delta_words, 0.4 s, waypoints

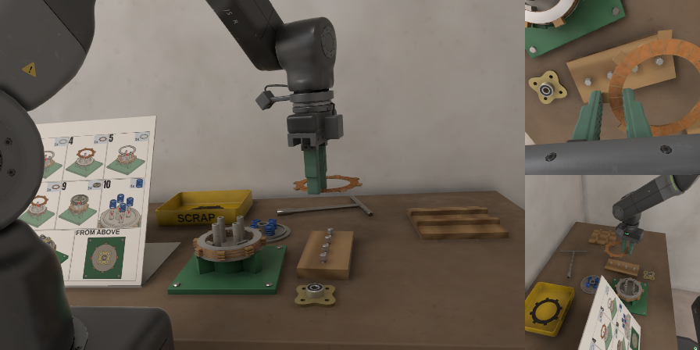R 77 172 691, 1 100 0, 45 0 89, 21. Base. Camera 1128, -2 21 98, 100 8 0

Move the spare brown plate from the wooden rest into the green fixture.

R left 136 up 6 near 56 ccw 16 tipleft 1 close 6 B500500500
